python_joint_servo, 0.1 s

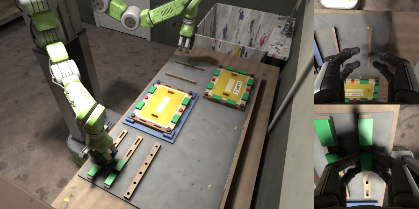R joints 31 -13 46 73 130 134 -81, 411 -399 36, 0 0 -100, -100 0 0, 20, tips 18 -19 146, 18 17 146, -18 18 145, -18 -18 146. L joints 17 -16 65 67 112 157 5, 460 313 130, 0 0 -100, 0 100 0, 30, tips 18 23 146, 18 -23 146, -18 -23 147, -18 23 147. Torso joints 737. Base. Camera 800 -720 813, -31 62 -72, 89 45 0
right.servo_j([0.549, -0.235, 0.806, 1.282, 2.268, 2.347, -1.422])
right.gripper.move(0.020)
right.move_thumb(0.018, -0.019, 0.146)
right.move_index(0.018, 0.017, 0.146)
right.move_middle(-0.018, 0.018, 0.145)
right.move_ring(-0.018, -0.018, 0.146)
left.servo_j([0.295, -0.274, 1.133, 1.174, 1.948, 2.746, 0.081])
left.gripper.move(0.030)
left.move_thumb(0.018, 0.023, 0.146)
left.move_index(0.018, -0.023, 0.146)
left.move_middle(-0.018, -0.023, 0.147)
left.move_ring(-0.018, 0.023, 0.147)
torso.move(0.737)
base.move(0.000, 0.000, 0.000)

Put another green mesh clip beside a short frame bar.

right.servo_j([0.550, -0.250, 0.855, 1.279, 2.230, 2.402, -1.461])
right.gripper.move(0.005)
right.move_thumb(0.018, 0.000, 0.137)
right.move_index(0.018, -0.011, 0.131)
right.move_middle(-0.018, -0.011, 0.131)
right.move_ring(-0.018, 0.011, 0.131)
left.move_thumb(0.018, 0.024, 0.147)
left.move_middle(-0.018, -0.022, 0.147)
left.move_ring(-0.018, 0.022, 0.147)
